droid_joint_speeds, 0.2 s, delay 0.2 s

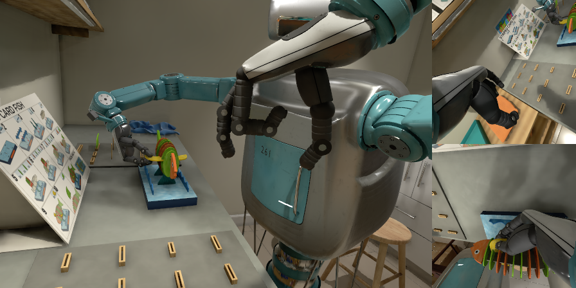R joints 97 67 -98 90 133 -93 77, 397 -277 120, -56 82 -11, -1 -15 -99, 0, tips 15 38 124, 24 52 126, 6 54 125. L joints -28 110 69 115 113 -71 6, 451 266 316, 0 -1 -100, -77 64 0, 44, tips 15 -6 121, 15 -87 122, 6 -44 74. Torso joints 226. Base. Camera 643 465 399, -52 -81 -28, -85 52 9

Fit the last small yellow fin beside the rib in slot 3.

[0.00, 0.00, 0.00, 0.04, 0.00, -0.03, 0.03, 1.00, 0.000, 0.000, 0.000, 0.000, 0.000, 0.000, 0.000, 0.000, 0.000, 0.00, 0.00, 0.00, 0.00, 0.00, 0.00, 0.00, 0.54, 0.000, 0.000, 0.000, 0.000, 0.000, 0.000, 0.000, 0.000, 0.000, 0.000, 0.000, 0.000, 0.00]
